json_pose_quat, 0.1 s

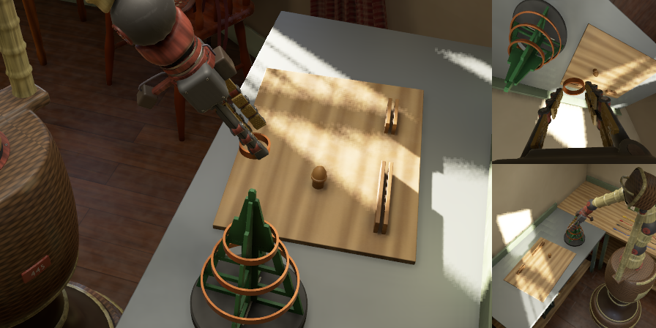R 488 273 284, 31 43 -85, -80 60 1, 49. Camera 969 -324 963, -46 55 -70, 76 65 1
{"arm": {"position": [0.488, 0.273, 0.284], "rotation": [0.245, -0.431, 0.859, 0.126], "gripper": 0.049}}

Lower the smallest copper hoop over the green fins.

{"arm": {"position": [0.515, 0.241, 0.322], "rotation": [0.248, -0.417, 0.867, 0.117], "gripper": 0.040}}
